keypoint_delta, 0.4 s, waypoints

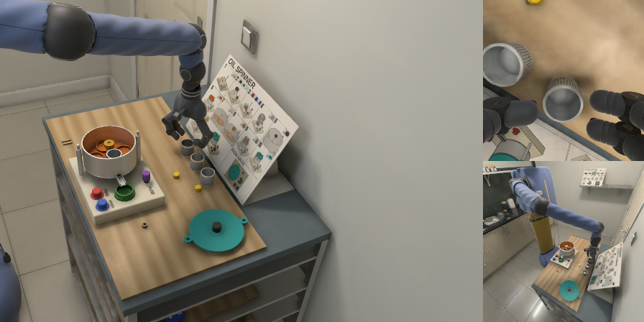R -57 1072 1314, -1 100 0, -86 -1 50, 46, tips 0 -35 159, 15 34 160, -15 34 160. Base. Camera 1141, 7 65 75, 99 -11 0

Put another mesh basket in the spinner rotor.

R500511500496499502504500498t500500500i500500500m500500500 B500500500
